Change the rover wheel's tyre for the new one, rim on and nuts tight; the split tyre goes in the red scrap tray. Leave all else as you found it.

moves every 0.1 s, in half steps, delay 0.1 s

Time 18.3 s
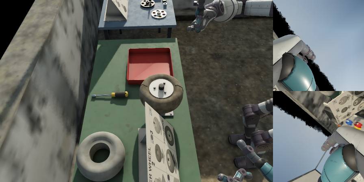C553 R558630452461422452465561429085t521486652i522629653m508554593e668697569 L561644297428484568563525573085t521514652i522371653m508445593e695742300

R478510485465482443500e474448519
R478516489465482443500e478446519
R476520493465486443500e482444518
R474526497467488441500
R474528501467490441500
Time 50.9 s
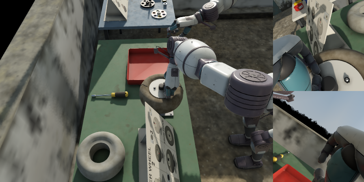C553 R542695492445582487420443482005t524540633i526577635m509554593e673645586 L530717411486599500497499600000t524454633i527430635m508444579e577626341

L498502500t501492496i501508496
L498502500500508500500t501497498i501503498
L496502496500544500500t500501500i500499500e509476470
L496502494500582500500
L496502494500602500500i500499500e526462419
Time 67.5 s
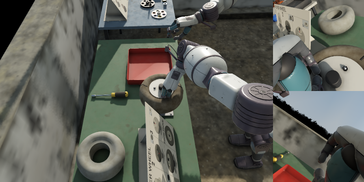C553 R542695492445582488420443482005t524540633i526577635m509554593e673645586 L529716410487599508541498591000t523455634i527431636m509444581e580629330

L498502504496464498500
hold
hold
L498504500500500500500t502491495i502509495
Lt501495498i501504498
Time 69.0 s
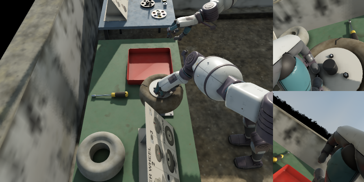C553 R542695492445582487420443482005t524540633i526577635m509554593e673645586 L528717410497599512596500528004t523460633i527426636m509444579e589616311

L496498500504584500500t501498500m500500507e531492451
L494498500504568500500m500500507
L496496500506538500500m500500507e512486488
hold
hold
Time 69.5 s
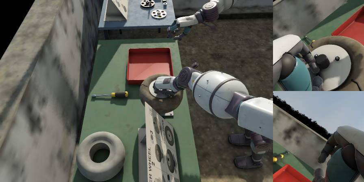C553 R542695492445582487420443482005t524540633i526577635m509554593e673645586 L528717410505599512592500461001t524458633i527426635m509445590e596613300

hold
L498500500t500498500i500502500
Lt500495500i501505500
L500500500500498502500
Lt500501500i501505500
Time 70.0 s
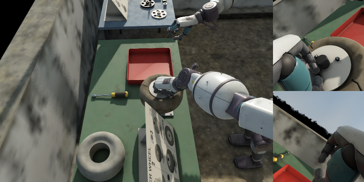C553 R542695492445582487420443482005t524540633i526577635m509554593e673645586 L527717410506599513592500461000t524456633i527428635m509445592e596612300

Lt500501499i500505500
Lt500497498i500502498
Lt501495498i501503498m500500497
L502502500500498500500t501493498i501504498m500501496
Li501505498
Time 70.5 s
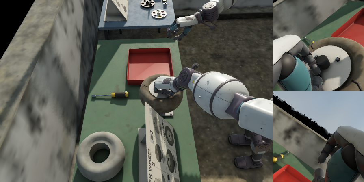C553 R542695492445582487420443482005t524540633i526577635m509554593e673645586 L527717410505599514592501462000t524456633i527431635m509445592e596613300

L500502500500494498500t501493497i501506497m500500496
L502504500500466498500m500500496e494540494
L504502500498436500500t501492496i501507496m500500496
L504502500500416500500m500500496
L506502502500402500500e459520563
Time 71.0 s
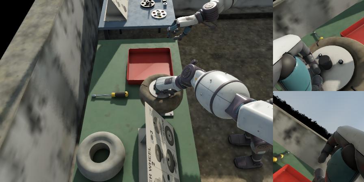C553 R542695492445582487420443482005t524540633i526577635m509554593e673645586 L528717410502599514599500487000t524455633i528431636m509446585e595619300

L506502502498396500500t501491496i502508496m500499497e450510591
L504502504496394500500t501490495i502509495m500499497e448508603
L504502506496392498500e451518609
L504504506496392498500e457512613
L502504506496394498500e465514607
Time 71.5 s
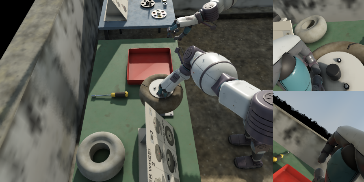C553 R542695492445582488420443482005t524540633i526577635m509554593e673645586 L529717410490599511567498574000t524455634i528431636m509445580e583624321

L500504508496394498500m500500499e470520603
L500502506498418498500e482502578
L498502504498460498500
hold
hold
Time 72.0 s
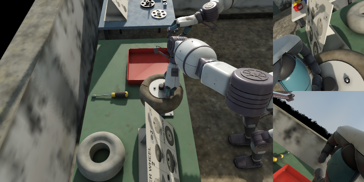C553 R542695492445582487420443482005t524540633i526577635m509554593e673645586 L529717411486599501497499600000t524455633i528431636m509445579e578625341

hold
Lt501495498i501505498
L498502500500508500500t500501500i500501500
L496502496500544500500i500499500e507478476
L494502494500582500500
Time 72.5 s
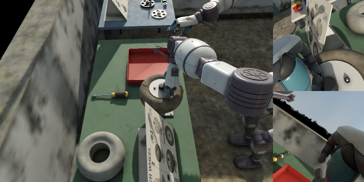C553 R542695492445582487420443482005t524540633i526577635m509554593e673645586 L529717411486599501503499600000t524455633i528431636m509445579e578625341

L496502494500602500500t500501500i500498500e526460423
L496500494502606502500t500502500i500498500
L496500494502606502500t500503500i500497500e540472399
L496500494502606502500t500503500e545480395
L494498498502608502500e550488395
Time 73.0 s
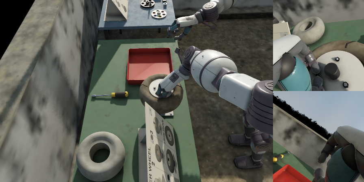C553 R542695492445582487420443482005t524540633i526577635m509554593e673645586 L528717410493599511583500555002t524458633i528427636m509445579e584616322

L494498498504606500500t500499500i499499500m500501504e550494403
L494496498504594500500m500500507
L494498500504582500500m500500507e531488451
L496500502504568500500m499500508
L494496502506538502500m499500506e512486488
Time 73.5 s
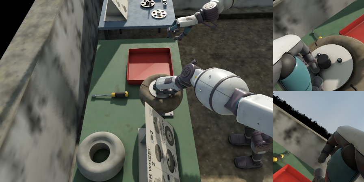C553 R542695492445582487420443482005t524540633i526577635m509554593e673645586 L528717410504599512596499471002t524458633i527426636m509445586e594613303

Lm500500505
L500498498502502500500
hold
Li500500499
Lt500498500i500503500m500500501
Lt500495500i500505500e500510496
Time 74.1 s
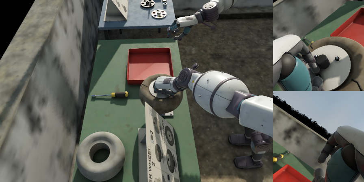C553 R542695492445582487420443482005t524540633i526577635m509554593e673645586 L528717410505599513592500461002t524458633i527426636m509445592e596610301

L500500500500498500500e502520488
L500500500t501501500i501505500e502522488
Lt500500499i500501499e500522492
Lt501497498i501503498m500500498
L500502500500498500500m500500496
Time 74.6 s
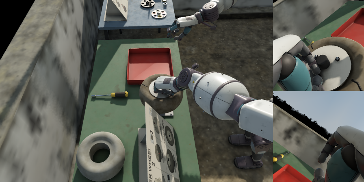C553 R542695492445582487420443482005t524540633i526577635m509554593e673645586 L527717410505599513592501461000t524456634i527431636m509445593e596615299

Lt501495499i501503499
Lt500495498i500504498m500500496
Lm500500496
L500502500500488498500t501494497i501505497m500500496e498520496
L502502500500456498500i501506497m500500497e492546494
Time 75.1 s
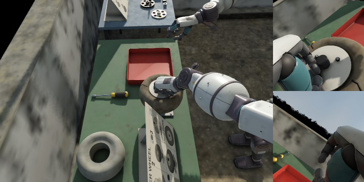C553 R542695492445582487420443482005t524540633i526577635m509554593e673645586 L527717410505599513593500462000t524456633i527431635m509445587e596615299

L504502498500428500500
L504502500500410500500t501492497i501507497m500500497e467524547
L506502502498400500500
L506502504496394500500t500491496i501507496m500500497e448506595
L504502506496394500500
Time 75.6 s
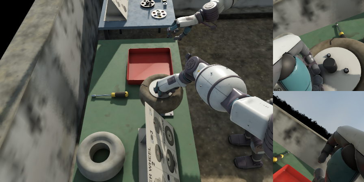C553 R542695492445582488420443482005t524540633i526577635m509554593e673645586 L528716410497599515596499528000t525455634i527431636m509445583e590624306

L504504506496394500500t501490495i502509495m500499498e453508611
L502504506498392498500e459508613
L502502508496392498500
L500504508496396498500e472516601
L498502506496430498500m500500498e484494574
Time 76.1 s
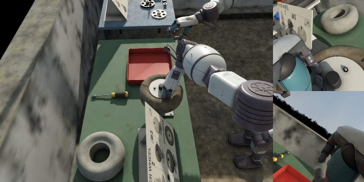C553 R543695492445582488420443482005t524540633i526577635m509554593e673645586 L529716410486599506527498596000t524455634i528431636m509444580e579628332

L498502502498472498500
hold
hold
L498502502t501492496i501508496e500488508
L496502502498508500500t500496498i500503498e502476506
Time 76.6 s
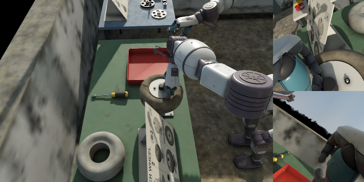C553 R542695492445582488420443482005t524540633i526577635m509554593e673645586 L530716411486599500496499600000t524455633i528431636m509444578e577627341

L496504498500544500500t500501500i501500500e508468482
L496502496500584500500i500499500
L496502494500602500500e524462421
L496502494502606500500t500502501i499499500e534462407
L496500494502606500500t500503500i500498500
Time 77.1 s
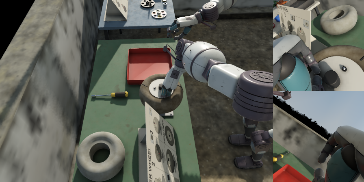C553 R542695492445582487420443482005t524540633i526577635m509554593e673645586 L529717411488599506547500588000t524456633i527430636m509444578e581619332

L496500496502606502500t500503500i500497500e545484391
L494498496504608502500t500503500i500498500e550486397
L494498498504606500500t501500500i500498500m500501505
L496498498504594500500t500498500m500502509e542498423
L496498500504582500500t500498500m500502509e531484453
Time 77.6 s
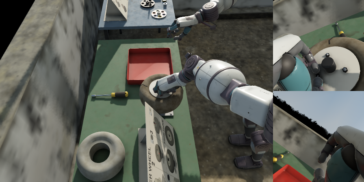C553 R542695492445582487420443482005t524540633i526577635m509554593e673645586 L528717410498599512598500518003t524459633i527427636m509444578e591614307

L494498502506568500500m500500509
L496498502506538502500
L498498498504512502500
Li499500500
hold
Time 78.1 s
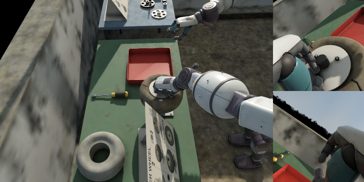C553 R542695492445582487420443482005t524540633i526577635m509554593e673645586 L528717410505599513592500461001t524458633i527426636m509446592e596612301

Lt500498500i500503500m499500501
Lt500495500i501505500
Li501505500m500500501e500512496
L500500500500498498500t500501500i501505500e500520492
Lt500499499i500501499e500520492
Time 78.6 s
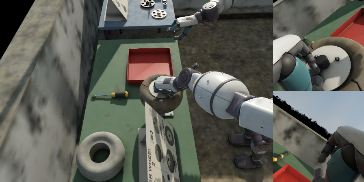C553 R542695492445582487420443482005t524540633i526577635m509554593e673645586 L528717410505599513592501461000t524455634i527430636m508446592e596613300

Lt501497498i501504498m500500499
L500502500t501496498m500500497
Lt501495498i501504498m500501496
L500500500500498500500m500500496
Lt500494498i500505498m500500496
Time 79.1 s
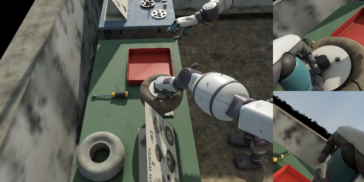C553 R542695492445582487420443482005t524540633i526577635m509554593e673645586 L527717410506599513592500462000t524456634i528431636m509446590e596615299

L500502500500488500500i500504498m500500496e500516494
L502502500500458500500m500500496e492548494
L504502498500428500500t501494497i501505498m500500496
L504502500498410500500t501493497i501506497m500500496e467526545
L506502502498400500500t501492496i501507496m500500496e454506579
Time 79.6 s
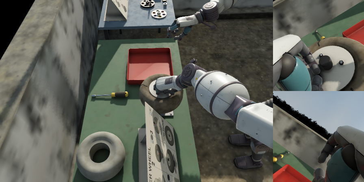C553 R542695492445582487420443482005t524540633i526577635m509554593e673645586 L528716410502599515600499491000t524455634i527431636m509446584e595622299

L506502504498394500500t501491495i501508496
L504502506496392500500t502490494i502509495m500499498e447514609
L504502506496394498500t502489494m500498498e451506617
L504502508496394498500e459508613
L502502508496394498500e465526607
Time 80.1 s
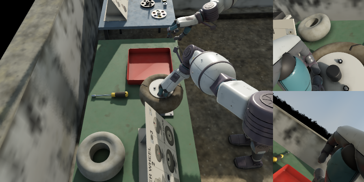C553 R542695492445582488420443482005t524540633i526577635m509554593e673645586 L529716410490599512570498571000t524455634i527431636m509445580e583625322

L500502508496396498500e472516601
L498502508496430498500e484500572
L498502504496472498500e493492538
hold
hold
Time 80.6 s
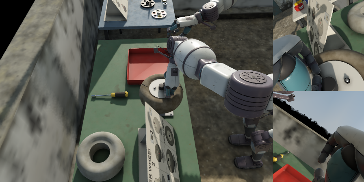C553 R542695492445582487420443482005t524540633i526577635m509554593e673645586 L530716411486599500496500600000t524455634i528430636m509444578e577627341

Lt501491495i501508496e500494504
L498502502500508500500t500496498i500503498e502482502
L496502498500544500500t500501500i500499500e509466476
L496502496502584500500
L496500494502602500500e526462419
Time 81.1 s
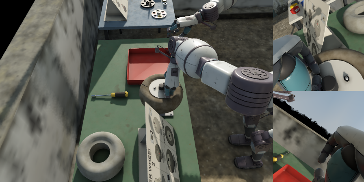C553 R542695492445582487420443482005t524540633i526577635m509554593e673645586 L529717411486599502511500599000t523454633i527430636m509444578e578623340

L496500492502606500500t500502500i500499500
L496500494502606502500t500503500i500498500e540470401
L496500496502606502500t500503500
L494498498502608502500e549492393
L494498498504606500500t501500500i499498500m500501504e550494403
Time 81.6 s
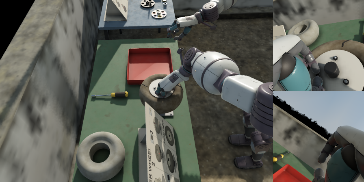C553 R542695492445582487420443482005t524540633i526577635m509554593e673645586 L528717410494599512588500547002t524458633i527428636m509444578e587615317

L494496498504594500500t500499500m500501507e542492425
L496498498504582502500m500500507e531486453
L496500500506568500500t500499500m500500507
L496498502504538500500m500500507
L496496500m500501506
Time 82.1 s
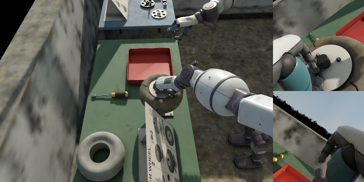C553 R542695492445582487420443482005t524540633i526577635m509554593e673645586 L528717410505599512594499466002t524458633i527426636m509444586e595611302

Li500501500
L500498500502500500500
L500500500t500497500i500503500m500500501
Lt500495500i501505500e502510492
Li501506500
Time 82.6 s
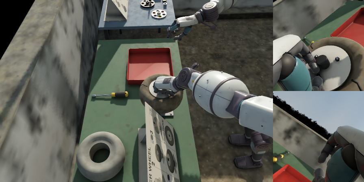C553 R542695492445582487420443482005t524540633i526577635m509554593e673645586 L528717410506599513592500461001t524457633i527427636m509446592e596611301

Lt500501500i501506500e502522488
L500502500500498500500t500499499i500501499
Lt501496497i501503497m500500498
Lm500500496
Lt501494498i501504498
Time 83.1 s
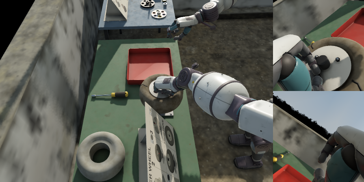C553 R542695492445582487420443482005t524540633i526577635m509554593e673645586 L527716410505599513592500462000t524456634i527431635m509445592e596615299

L500502500500498500500t501494498i501505498m500500496
Li500505498m500500496
L500502500500488500500m500500496e500522492
L502502500500458498500t501493497i501506497m500500496e494550490
L504502498500428498500t501492496i501507496m500500496
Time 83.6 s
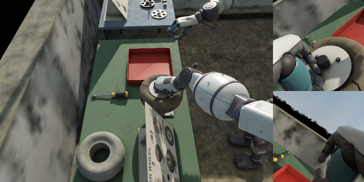C553 R542695492445582487420443482005t524540633i526577635m509554593e673645586 L528716410505599514594500466000t524456634i527431636m509445586e596617298

L506502500500410500500t501491496i501508496m500500496e467526547
L506502502498400500500m500500496e454512577
L506502504496394500500t501490495i502509495m500499497e448508593
L506502506496392500500e447512609
L504502508496394500500t502489495e451510615
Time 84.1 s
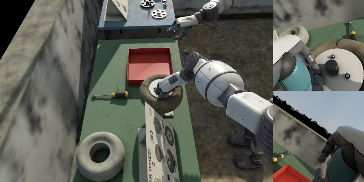C553 R542695492445582488420443482005t524540633i526577635m509554593e673645586 L529716410494599515588498547000t524455634i527431635m509445580e588624310

L502502508496394498500e457512617
L502502508496394496500e465522607
L500502508496396496500e472512601
L500500506496430498500e484488576
L498500504496472498500e495476540
